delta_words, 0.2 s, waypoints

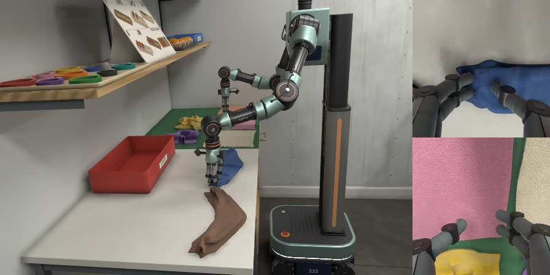R 88 523 2014, 0 100 0, -16 0 -99, 40, tips 0 -29 146, 12 28 147, -12 28 147. L -2 611 1250, 4 100 7, 44 -8 89, 23, tips 0 21 145, 12 -19 146, -12 -18 146. Base. Camera 630, -2 32 95, 100 7 0

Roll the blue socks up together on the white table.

R left 1 close 1t500500500i500500500m500499500 L right 1 down 2 away 1 tipaway 0 open 1t500500500i500499501m500499501 B500500500
